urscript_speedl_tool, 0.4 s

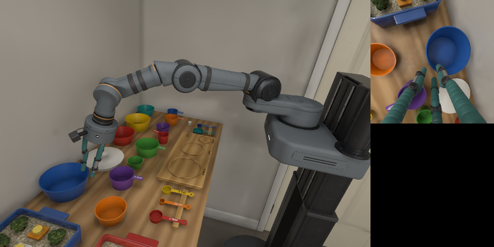R -291 515 610, -27 96 -5, -95 -28 -14, 33. Base. Camera 608, 4 45 89, 100 -9 0

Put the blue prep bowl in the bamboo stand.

speedl(in_tool([-0.005, 0.002, 0.052, 0.00, 0.00, 0.00]), a=5)
rq_move(190)
set_base([0.000, 0.000, 0.000])
